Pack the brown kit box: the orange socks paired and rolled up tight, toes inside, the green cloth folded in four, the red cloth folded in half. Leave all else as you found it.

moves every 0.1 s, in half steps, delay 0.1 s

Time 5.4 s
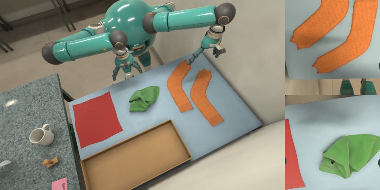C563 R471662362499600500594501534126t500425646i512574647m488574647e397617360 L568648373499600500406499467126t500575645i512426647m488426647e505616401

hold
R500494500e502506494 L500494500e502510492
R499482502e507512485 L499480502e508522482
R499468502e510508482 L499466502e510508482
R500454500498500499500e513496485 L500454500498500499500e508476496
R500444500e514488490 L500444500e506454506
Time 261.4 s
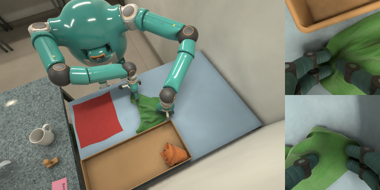C563 R479705351505599485469516594037t500472646i512526647m488526647e410621334 L521705320502600499400502497003t500512645i512490646m488493647e547625387

Lt500496500m500505500
Lt500496500i500505500m500504500
L503508503t500496500i500505500
Ri500501500 Lt500501500i500505500m500501500
Rt500501499 L502510502t500496498i500503498m500504498
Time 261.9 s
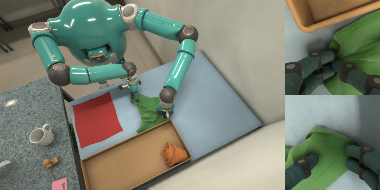C563 R479705351505599485469516594037t500472646i512526647m488526647e410621334 L521705320502600500400502497000t500508646i512496647m488497647e547625387

Lt500489495i500508496m500510496
Lt500483492i500512494m500514493
L502508502t500483491i500513493m500514493
Lt500485492
Li500512494
Rm500499500
Rm500499500
Rm500499500
Rm500501500 L500504502
R502502500m500501500 L499498504
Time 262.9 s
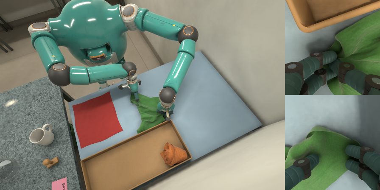C563 R479705351505599485469516594036t500473645i512526647m488526647e410621334 L521706320503600499400503497000t500504644i512497646m488502645e547625387

L497488505
R500502502 L494474509500498500500
R499504504500496500500 L492464517500494500500
R494504507500488500500i500501500 L493470529500488500500
R488504509500480500500 L495482542500480500500
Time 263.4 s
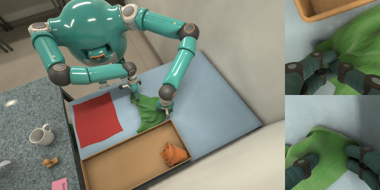C563 R479705351505599485468516593036t500473645i512525646m488526646e410621335 L520701323503600500400503495000t500504644i512497646m488502645e548623389

R485504511500474500500i500502500 L497488551500474500500
R483504513500472502500 L498490555502472500500
R483504513500470502500m500502501 L497492557502470500500
R483504513500470500500 L497494557500470500500
R483504513500470500500i500502501 L497494557500472502500
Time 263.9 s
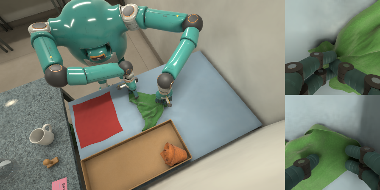C563 R475705354508599487447516584035t500473645i512526646m488525646e407620333 L519697336503600501404503471000t500504644i512497646m488502645e553619399

R483504511500472500500m500503501 L496494552500472502500
R486504509500478500500 L497494540502478500500
R490504506500484502500i500503501m500504501 L498496526502486500500
L499498514
R498504502
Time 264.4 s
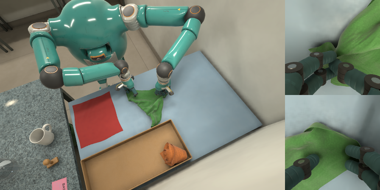C563 R472705356511599489430516570035t500473645i512526646m488525646e403619331 L518695349502600501413502451000t500503644i512497646m488502645e556616409

hold
Ri500503501m500504501
hold
R498506500503498503500 L498502500
R498508498507498506500m500504501 L494502501e495494495
R499512496511500513500 L492500500
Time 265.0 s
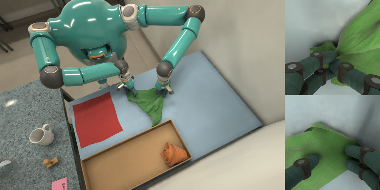C563 R472705357510599490429514569036t500473645i512526646m488526646e403620331 L518695349502600501413502450000t500503644i512497646m488502645e556616410

R499514496515500516500m500504501 L490498500
R498514498513500513500m500504502 L490500500
R498514500510498510500 L492500500
Rm500505502
Rt500500501
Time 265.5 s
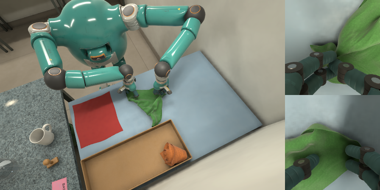C563 R472706356499600502428499569036t500473645i512526646m488526647e405623331 L516695350502600502413502451000t500503644i512497646m488502645e555615408

Ri500502501
hold
Rt500502501i500498501m500498501
R496510501t500505500i500495500m500495500
Ri500494500m500494500
R498508500t500505500i500493499m500493499
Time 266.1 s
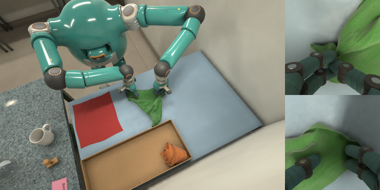C563 R472706356499600502428498569032t500475645i512525647m488524647e405623331 L515695350502600502413502451000t500503644i512497646m488502645e555615408

Rt500505500i500494499m500494499
Ri500494500m500494500
Rt500504500i500495500m500495500
Rt500504500i500495500m500495500
Ri500495500m500495500
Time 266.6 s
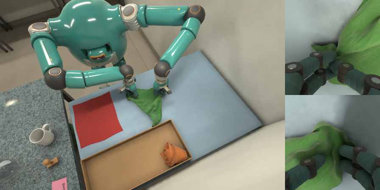C563 R472706356499600501428498569017t500482645i512516647m488516647e405623331 L515695350502600502413502451000t500503644i512497646m488502645e555615408

R498508500t500503501i500495500m500495500
Rt500503501i500495500m500496500
Rt500503501i500495500m500496500
R498510502t500504500i500495500m500495500
Rt500504500i500495500
